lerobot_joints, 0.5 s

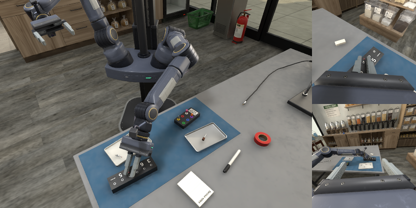R joints 7 -7 -18 107 63 66 77, 443 -246 378, 64 74 -22, 75 -66 -3, 110. L joints 8 76 36 46 99 -25 28, 826 93 50, 76 -20 -62, -25 -97 -1, 15. Torso joints 419. Camera 1159 259 701, -73 -12 -68, -12 99 -4
{"right_j1.pos": 7.2, "right_j2.pos": -7.0, "right_j3.pos": -17.5, "right_j4.pos": 107.3, "right_j5.pos": 62.5, "right_j6.pos": 66.1, "right_j7.pos": 77.0, "right_grip.pos": 100, "left_j1.pos": 7.7, "left_j2.pos": 75.7, "left_j3.pos": 36.2, "left_j4.pos": 46.2, "left_j5.pos": 99.3, "left_j6.pos": -25.2, "left_j7.pos": 27.7, "left_grip.pos": 13, "t1.pos": 418.8}

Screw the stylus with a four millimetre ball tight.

{"right_j1.pos": 7.2, "right_j2.pos": -7.0, "right_j3.pos": -17.5, "right_j4.pos": 107.2, "right_j5.pos": 62.5, "right_j6.pos": 66.1, "right_j7.pos": 77.0, "right_grip.pos": 100, "left_j1.pos": -9.3, "left_j2.pos": 82.3, "left_j3.pos": 19.3, "left_j4.pos": 32.4, "left_j5.pos": 88.4, "left_j6.pos": -47.3, "left_j7.pos": 73.4, "left_grip.pos": 13, "t1.pos": 418.7}
